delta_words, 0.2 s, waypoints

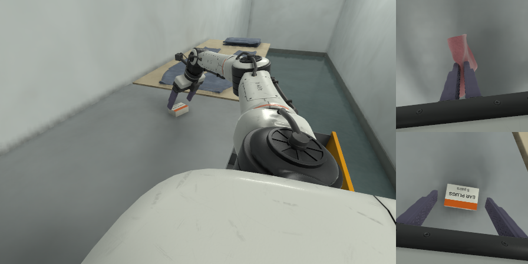R -84 411 815, -35 87 36, 71 0 70, 106. L -360 201 2, -13 99 5, 36 0 93, 10. Base. Head -74 36. Camera 627, 0 58 81, 100 0 0

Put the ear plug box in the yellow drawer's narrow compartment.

R left 4 down 17 away 5 tipaway 0 close 4 L right 0 tipaway 0 close 5 B500500500 E500500
